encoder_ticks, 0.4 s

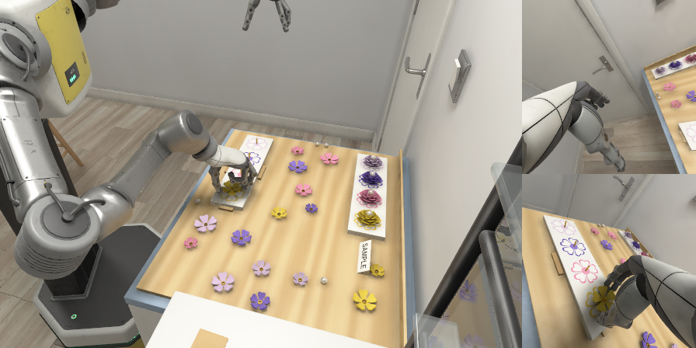R joints 33 64 -61 135 21 -69 68, 520 -214 56, 1 0 -100, 97 24 1, 50, tips 13 16 134, 26 82 136, 7 82 135, -10 43 68. L joints 74 62 -53 123 63 -91 73, 643 189 336, 0 0 -100, -100 0 0, 104, tips 9 10 133, 25 -112 135, 6 -113 135, -11 -113 131. Torso joints 739. Base. Camera 524 -952 702, 8 77 -64, 100 -9 1
2419,2774,1349,3583,2292,1266,2827,50,13,16,134,26,82,136,7,82,135,-10,43,68,2892,2755,1442,3442,2761,1018,2877,104,9,10,133,25,-112,135,6,-113,135,-11,-113,131,739,0,0,2048

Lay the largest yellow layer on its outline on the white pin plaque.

2409,2766,1344,3570,2277,1275,2825,53,13,15,134,26,84,136,7,84,135,-11,43,69,2892,2755,1442,3443,2761,1018,2877,104,9,10,133,25,-112,135,6,-113,135,-11,-113,131,739,0,0,2048
